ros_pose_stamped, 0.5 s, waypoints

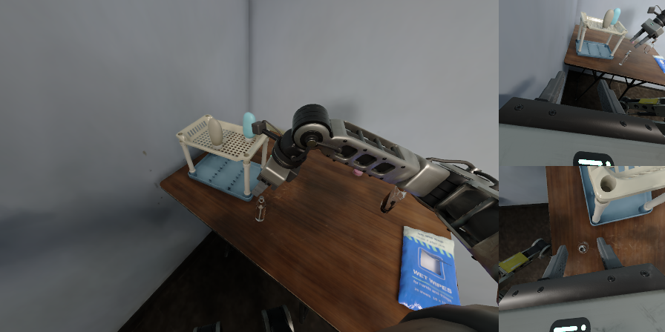R 401 -103 165, 24 31 -92, 79 -61 0, 53. L 324 446 262, 62 -69 -38, -74 -67 0, 60. Base. Head -11 43. Camera 121 -16 506, 71 -14 -69, -19 -98 0
right_pose: {position: {x: 0.4014, y: -0.1027, z: 0.1655}, orientation: {x: -0.878, y: -0.434, z: -0.182, w: 0.089}}
right_gripper: {position: 0.0535}
left_pose: {position: {x: 0.3240, y: 0.4465, z: 0.2616}, orientation: {x: 0.760, y: -0.336, z: 0.508, w: 0.227}}
left_gripper: {position: 0.0598}
base: {forward: 0.0000, left: 0.0000, turn_left: 0.000}
head: {pan: -0.191, tilt: 0.759}

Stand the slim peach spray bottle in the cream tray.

right_pose: {position: {x: 0.3889, y: -0.1096, z: 0.1393}, orientation: {x: -0.878, y: -0.434, z: -0.181, w: 0.090}}
left_pose: {position: {x: 0.3240, y: 0.4466, z: 0.2615}, orientation: {x: 0.760, y: -0.335, z: 0.508, w: 0.227}}
head: {pan: -0.189, tilt: 0.759}
